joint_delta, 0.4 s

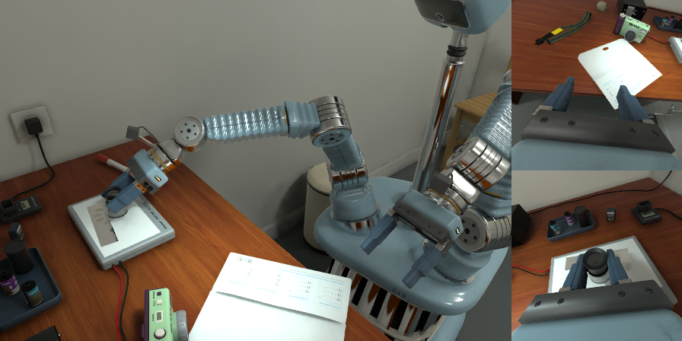R joints -41 49 -88 77 74 32 133, 730 -387 824, 84 -24 -48, -27 -96 0, 37. L joints -117 27 -117 113 35 29 142, 524 152 862, 80 -20 -57, -24 -97 0, 79. Torso joints 233. Camera 1021 325 1354, -61 -58 -54, -69 72 -1

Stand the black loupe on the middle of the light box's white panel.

R502496523517518480470492 L501500501500500500500500
